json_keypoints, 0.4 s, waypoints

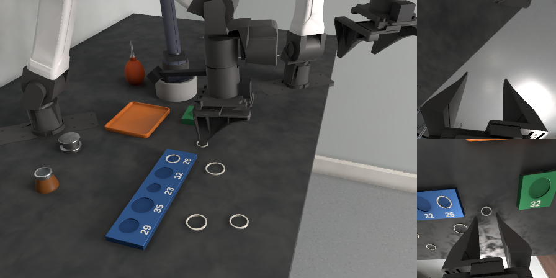R 236 -17 26, 5 6 -100, -85 53 0, 39. L 259 294 162, -3 -1 -100, 8 100 -1, 75. Camera 832 -240 436, -78 30 -55, 36 93 0
{"right": {"points": [230.6, -24.7, 145.7, 260.9, -32.5, 26.2, 211.0, -1.6, 26.0]}, "left": {"points": [262.3, 295.7, 281.5, 262.8, 341.7, 160.9, 255.6, 247.0, 162.2]}}

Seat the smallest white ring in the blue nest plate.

{"right": {"points": [230.3, -24.8, 133.1, 260.4, -33.2, 13.5, 210.7, -1.9, 13.3]}, "left": {"points": [262.7, 295.3, 281.9, 263.2, 341.5, 161.4, 256.0, 246.7, 162.6]}}
